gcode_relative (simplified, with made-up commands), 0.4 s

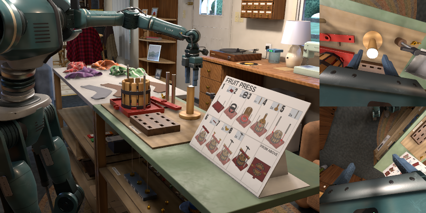R 382 -250 520, 0 0 -100, 0 100 0, 110. L 559 458 180, 0 0 -100, 64 -77 0, 56. Base. Camera 797 -1127 519, -23 93 -28, 97 24 1

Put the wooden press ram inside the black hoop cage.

T2 G91 G1 X-0.1 Y1.0 Z-17.0
